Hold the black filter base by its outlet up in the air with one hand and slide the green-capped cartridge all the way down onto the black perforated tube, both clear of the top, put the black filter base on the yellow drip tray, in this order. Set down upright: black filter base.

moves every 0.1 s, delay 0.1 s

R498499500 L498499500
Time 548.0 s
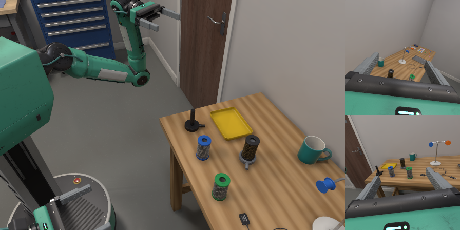C543 R458643321583507556556497417110e344701297 L500590460579507439439500421110e460676513

R498501500 L498501500
R499508499e501508500 L498507500e500509500
R499516499e501517500 L498516499e500517500
R499523500e500523501 L499523499e499525499
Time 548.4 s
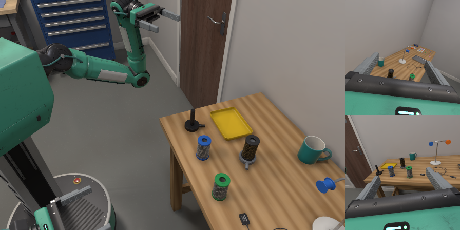C543 R458648321583507556556497417110e344704297 L500595460579507439439500421110e459680513

R499525500e498523502 L499525500e498527497
R498523500e499522501 L498523500e499525498
R498520500e501522500 L498520500e500522500
R498520500e501522500 L498520500e500521500
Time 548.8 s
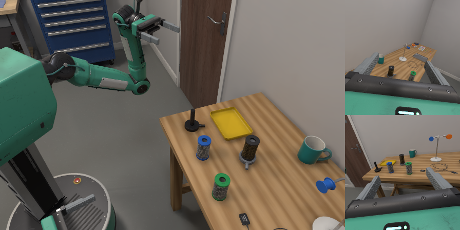C543 R458656321583507556556497417110e343714297 L500604460579507439439500421110e459690512

R499520500e501521500 L498520500e500521500
R499519500e501520500 L498519500e500520501
R499515499e503518498 L498513500e503514503
Re504512498 L499506500e503507503
